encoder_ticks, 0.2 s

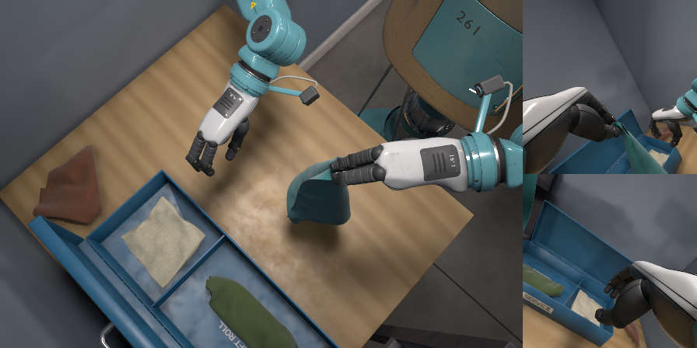R joints 58 49 -61 117 21 -69 72, 556 -194 1073, 35 14 -93, 94 -8 34, 33, tips 15 23 124, 21 70 125, 4 71 125. L joints 90 37 -75 122 36 -52 76, 489 -21 1254, 34 -54 -77, -74 35 -57, 0, tips 13 -39 125, 20 -50 126, 4 -49 126. Torso joints 388. Base. Camera 682 18 1773, -22 -20 -96, -69 72 1
2711,2606,1359,3380,2288,1267,2866,33,15,23,124,21,70,125,4,71,125,3077,2468,1193,3438,2461,1461,2918,0,13,-39,125,20,-50,126,4,-49,126,388,0,0,2048

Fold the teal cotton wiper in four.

2711,2606,1359,3380,2288,1266,2866,32,15,23,124,21,70,125,4,71,125,3077,2468,1193,3438,2461,1461,2918,0,17,-60,118,19,-38,121,5,-42,122,388,0,0,2048
